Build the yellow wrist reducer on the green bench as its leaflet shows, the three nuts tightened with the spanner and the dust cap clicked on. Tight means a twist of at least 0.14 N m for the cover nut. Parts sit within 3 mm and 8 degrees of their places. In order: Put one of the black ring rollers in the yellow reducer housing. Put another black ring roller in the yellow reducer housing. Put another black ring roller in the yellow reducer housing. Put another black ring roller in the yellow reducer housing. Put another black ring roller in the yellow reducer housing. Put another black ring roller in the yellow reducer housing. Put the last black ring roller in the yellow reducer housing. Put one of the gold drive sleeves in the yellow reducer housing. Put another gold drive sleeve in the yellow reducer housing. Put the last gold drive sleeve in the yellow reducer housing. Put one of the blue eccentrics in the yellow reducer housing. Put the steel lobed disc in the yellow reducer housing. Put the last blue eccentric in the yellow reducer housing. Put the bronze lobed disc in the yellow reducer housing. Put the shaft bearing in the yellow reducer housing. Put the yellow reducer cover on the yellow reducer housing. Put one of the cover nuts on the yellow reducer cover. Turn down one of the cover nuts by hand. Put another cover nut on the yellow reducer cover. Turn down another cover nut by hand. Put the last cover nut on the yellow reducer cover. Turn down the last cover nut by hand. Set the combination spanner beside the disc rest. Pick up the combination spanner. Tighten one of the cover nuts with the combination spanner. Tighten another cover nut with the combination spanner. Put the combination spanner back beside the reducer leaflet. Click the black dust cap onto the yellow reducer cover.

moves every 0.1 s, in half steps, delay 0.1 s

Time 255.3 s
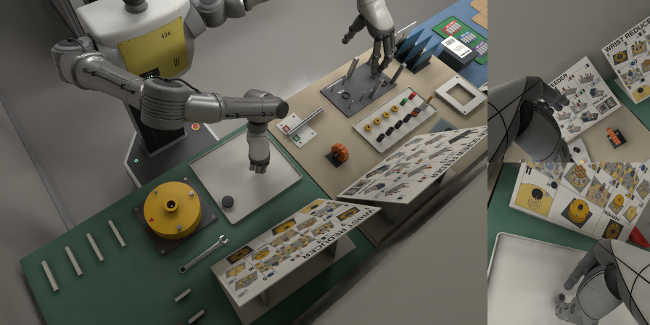C562 R519752381500600500506500400011t515531634i516569636m507547580r489544571e455655371 L578658418500600500440500580104t509510633i525388635m507387635r489387631e565660510

hold
Ri500502500
R497500501502500501500t500503500i500498500
Rt501506500i501495500
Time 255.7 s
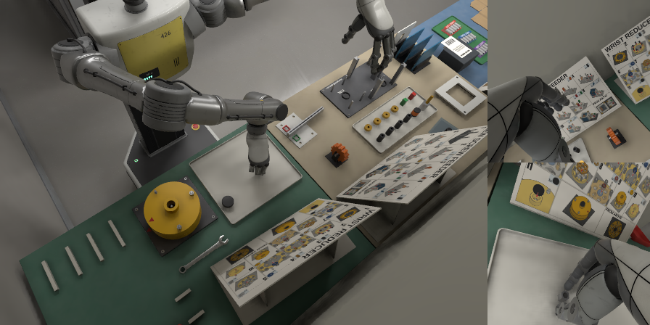C562 R519754381500600499506499400011t515531634i516569636m507547580r489544571e455656371 L578658418500600500440500580104t509510633i525388635m507387635r489387631e565660510

hold
Rt501505500i501494500
Rt501504500i501493500
Rt501504500i501493499
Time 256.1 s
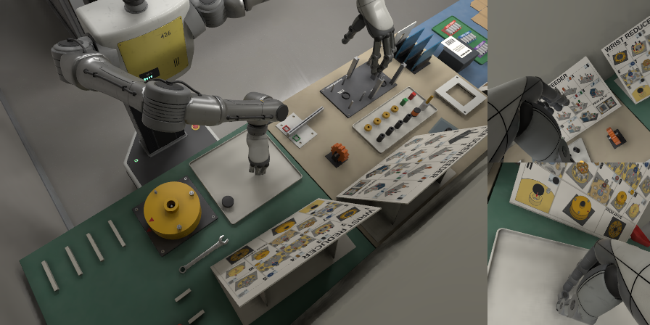C562 R519754381500600500506500400004t516537634i517566636m507547580r489544571e455656371 L578658418500600500440500580104t509510633i525388635m507387635r489387631e565660510

Rt500501500i500496499
Rt501505498i501493497m500500499r500500499
Rt501510496i501489496m500500496r500500497
Rt501512496i502487496
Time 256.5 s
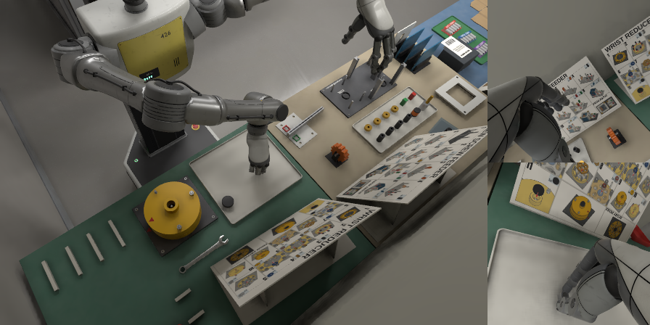C562 R519754381500600500506500400002t516537635i517563636m506547580r489544571e455656371 L578658418500600500440500580104t509510633i525388635m507387635r489387631e565660510

R496496502t501512496i502488496m500500497r500500497
R496480502t501511497m500500497r500500497
R497458501t501512497m500500497r500500497
R496430500t501511497m500500497r500500497
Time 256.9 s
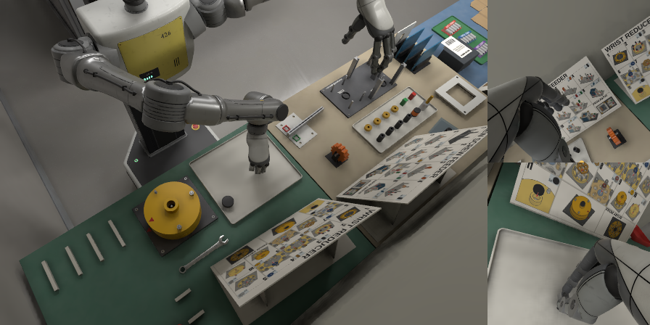C562 R519752381499600500506500400001t516538634i517562636m507547575r489544566e454653370 L578658418500600500440500580104t509510633i525388635m507387635r489387631e565660510

R492412498t501512496m500500497r500501497
R470408491500504500500t501512496m500500497r500501497e463438492
R446422481500506500500t501511496m500500497r500501497
R420452470500512500500t501511496m500500497r500501498
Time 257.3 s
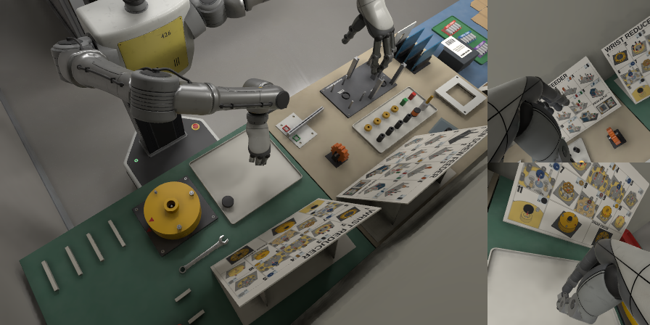C562 R517737381500600500505500400001t516538634i517562636m507548572r489545563e449644369 L578658418500600500440500580104t509510633i525388635m507387635r489387631e565660510

R404480465500516500500t501511496m500501497
R396494463502516501500t501512496i502489496r500501499
R396498463501516503500t501512497
R394500462501516503500
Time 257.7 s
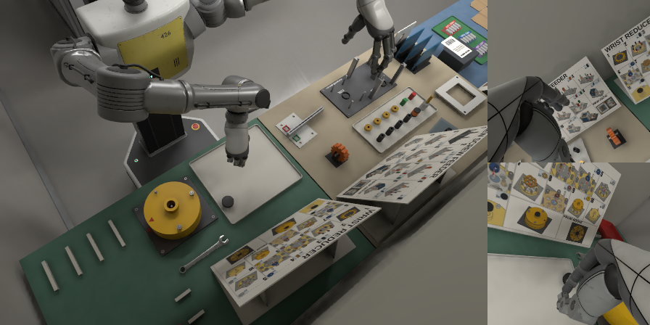C562 R499730374501600500496500400001t516538634i518562636m507548568r489546561e436636361 L578658418500600500440500580104t509510633i525388635m507387635r489387631e565660510

R395500465499516502500e436484466
R393500464499516502500e433486469
R396500463501516503500e428490468
R394502462501516503500e424494468
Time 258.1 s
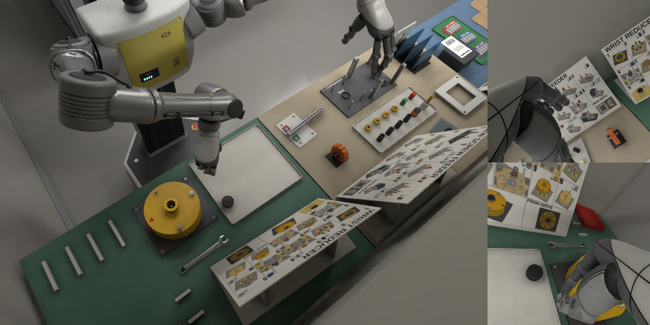C562 R478730366501600500485500401001t516538634i518562636m507549568r489546560e421632354 L578658418500600500440500580104t509510633i525388635m507387635r489387631e565660510

R394500462501516503500e422494471
R394500462501516503500e418498474
R396500463499518502500e414500476
R400502465499518502500e414504480
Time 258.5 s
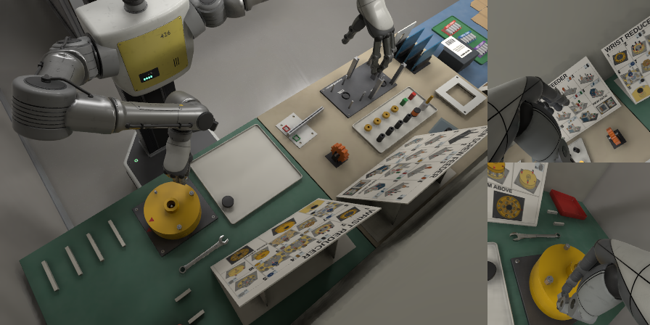C562 R454730357501600500473501404001t516538634i518562636m507549568r489546560e398630346 L578658418500600500440500580104t509510633i525388635m507387635r489387631e565660510

R406504466499518502500e418504485
R428512475
R454520486501504503500
R478516494
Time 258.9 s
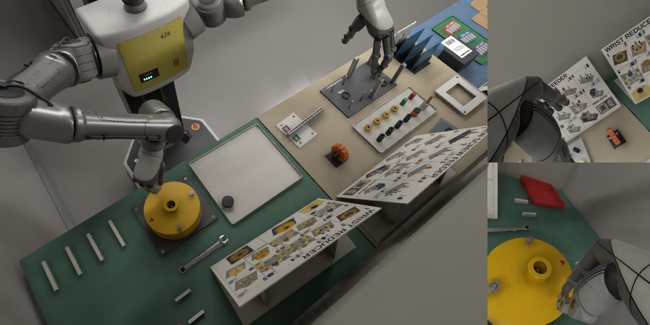C562 R438732351501600500464500407001t516538634i518562636m507549568r489546560e385631344 L578658418500600500440500580104t509510633i525388635m507387635r489387631e565660510

hold
hold
hold
hold
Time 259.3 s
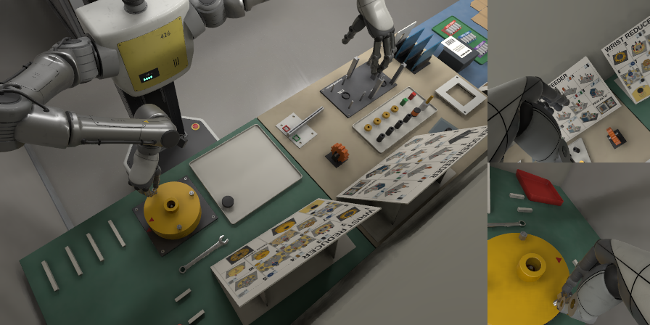C562 R436733350500600500464500407001t516538634i518562636m507549568r489546560e385632343 L578658418500600500440500580104t509510633i525388635m507387635r489387631e565660510

R498502503
R499506506
R498508503
R497508501
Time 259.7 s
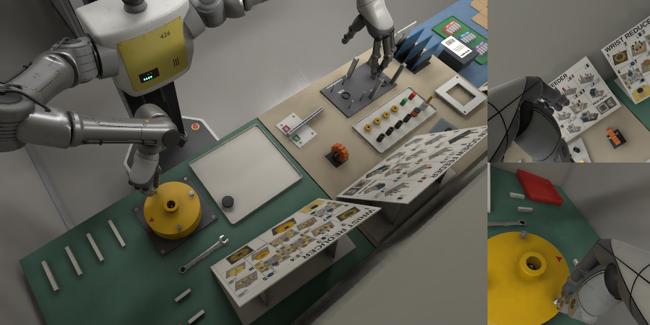C562 R436734351500600500464500407001t516538634i518562636m507549568r489546560e386632343 L578658418500600500440500580104t509510633i525388635m507387635r489387631e565660510

R497508501
R496508502
R497508501
R497508501
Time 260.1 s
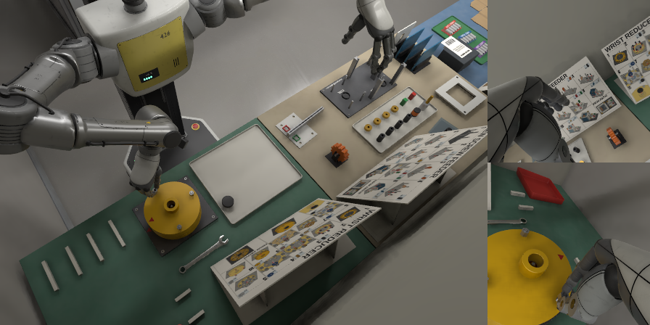C562 R436736351500600500464500407001t516538634i518562636m507549568r489546560e387633343 L578658418500600500440500580104t509510633i525388635m507387635r489387631e565660510

hold
Rt502509497i501492497
Rt500503499i500497499
Rt500499500i500501500
hold
Rt500499500
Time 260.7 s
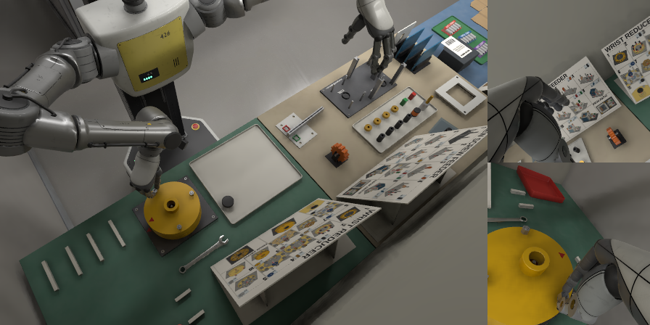C562 R436737351500600500464500407003t516537634i518564636m507549568r489546560e387634342 L578658418500600500440500580104t509510633i525388635m507387635r489387631e565660510

Rt500499500i500501500
Rt500498500
R497500501i500501500
Rt500499500
R493502503t500501500i499501500m500498504r500498505
R490502505t500501500m500497505
R488502504498500499500m500499508r500499507
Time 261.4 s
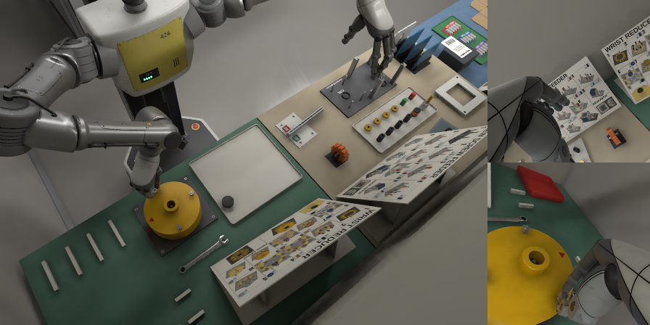C562 R435738352500600500464500407005t516535634i517566636m507546571r489545564e387634342 L578658418500600500440500580104t509510633i525388635m507387635r489387631e565660510

R486502503m500500505r500499506
R488502504r500499505
R491500504m500500502r500499503
Rm500500502
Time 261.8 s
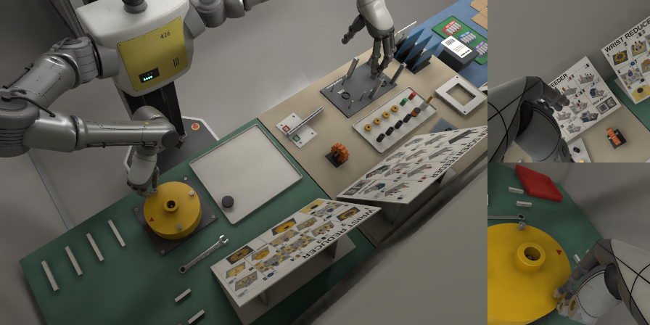C562 R434738352500600500464500407005t516535634i517566636m507546576r489543570e387634342 L578658418500600500440500580104t509510633i525388635m507387635r489387631e565660510

Rm500500502r500500501
Rm500500502
Rm500501502
hold
R499500502
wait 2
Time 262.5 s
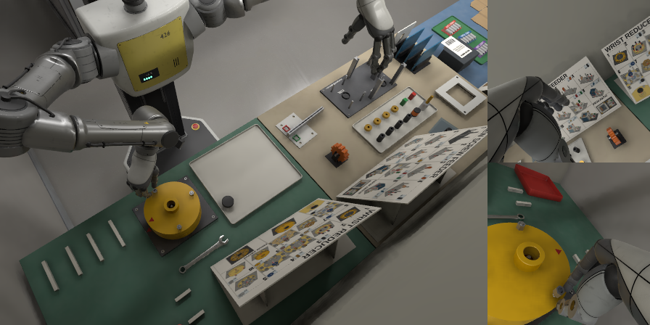C562 R433738352500600500464500407005t516535634i517566636m507547580r489543571e387634342 L578658418500600500440500580104t509510633i525388635m507387635r489387631e565660510

hold
R491500492
R491500483
R513500478
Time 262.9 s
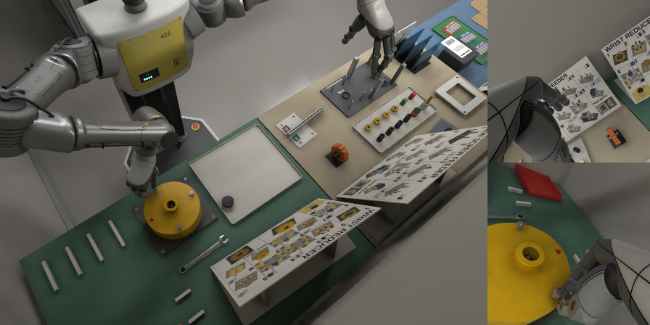C562 R433738351500600500464500407005t516535634i517566636m507547580r489543571e386635342 L578658418500600500440500580104t509510633i525388635m507387635r489387631e565660510

R536498482
R540498503
R522500525t501507499e539496505
R488500532e514494504
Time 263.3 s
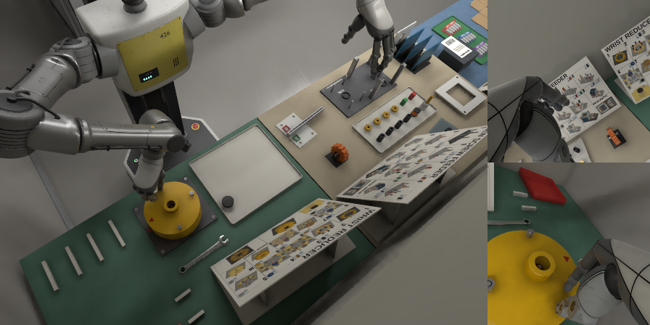C562 R439738350500600500464500407006t516534635i517566636m507547580r489543571e389635342 L578658418500600500440500580104t509510633i525388635m507387635r489387631e565660510

R459498525t500501500e484496500
R453498500e463500496
R470500477t500499500i500494498e461502495
R507500469i500498499e489504496
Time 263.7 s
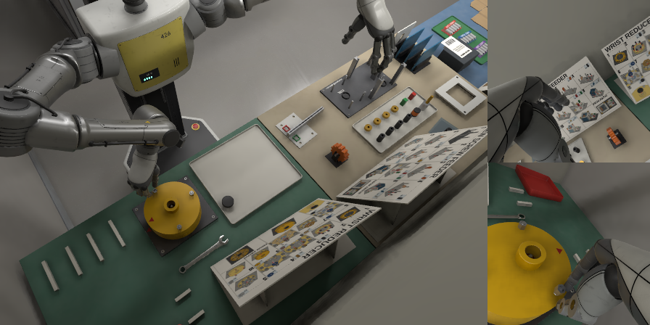C562 R433738351500600500464500407005t516536635i517566636m507547580r489543571e385634342 L578658418500600500440500580104t509510633i525388635m507387635r489387631e565660510

R537500478e521506496
R541498502500500500500i500501500e538500502
R525500524t502507498e538502502
R488498535t501504499e513502501
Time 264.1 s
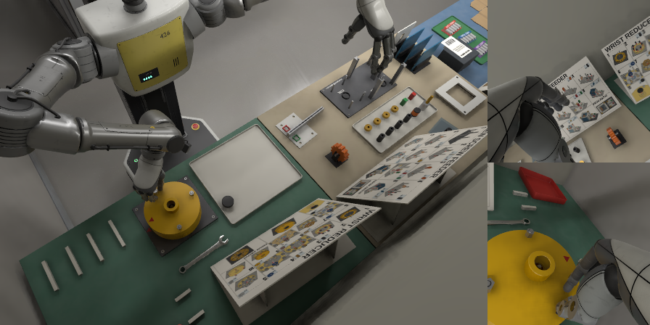C562 R439738350500600500464500407006t516534635i517565635m507547580r489543571e389635342 L579658418500600500440500580104t509510633i525388635m507387635r489387631e565660510

R458498526t500501500e484498500
R453498500e462498498
R471498478i500494499e463502496
R508500467e490506497
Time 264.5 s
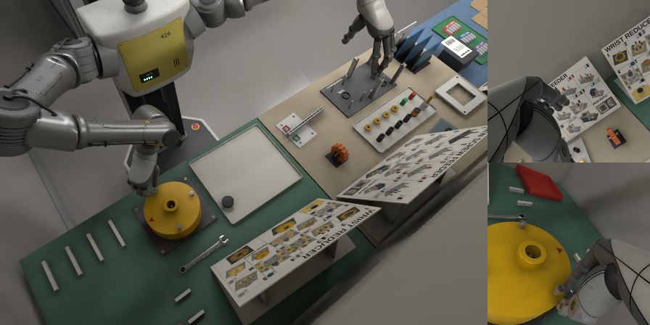C562 R433738351500600500464500407005t516535634i517566635m507547580r489543571e385634342 L578658418500600500440500580104t509510633i525388635m507387635r489387631e565660510

R536502475e523506497
R541500502
R524498526t501507498
R487498534
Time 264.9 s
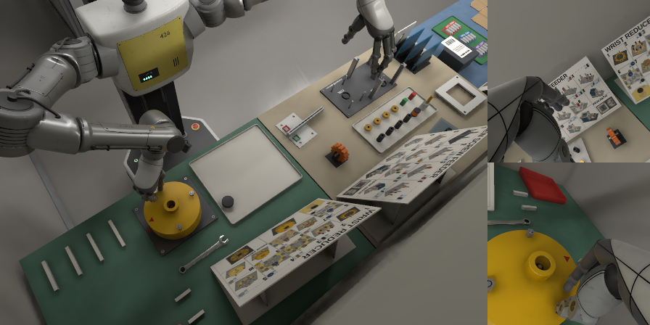C562 R439738350500600500464500407006t516534635i517565635m507547580r489543571e389635342 L579658418500600500440500580104t509510633i525388635m507387635r489387631e565660510

R458498524t500501500
R453500500t500499501
R471500478
R509498470
